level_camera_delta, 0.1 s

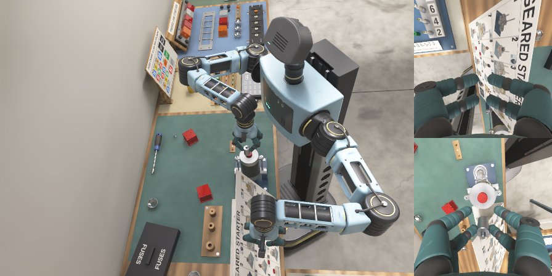R -10 1041 718, -1 100 -1, 98 1 -21, 35, tips 18 -26 131, 19 26 131, -19 17 130, -19 -16 130. L 18 1044 353, 0 100 0, -98 0 18, 11, tips 19 14 109, 19 -14 109, -19 -13 109, -19 13 109. Base. Camera 2124, -13 80 59, 99 16 0

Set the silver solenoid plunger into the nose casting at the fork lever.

R505505504500500499499t500500500i500500500m500477489r500523489 L500500500500500500501i500500500m500501499r500500500 B500500500
